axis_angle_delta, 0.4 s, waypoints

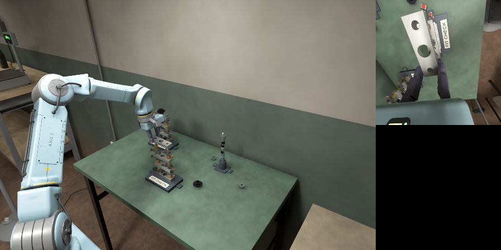R 578 136 212, 1 -20 -98, -100 0 -1, 30. Base. Camera -26 -592 767, 67 58 -47, 63 -77 -5

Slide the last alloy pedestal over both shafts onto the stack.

position: 0.0 -0.1 -1.0; rotation: -0.62 -0.65 -0.44 0.1; gripper: 0.1
base: 0.0 0.0 0.0
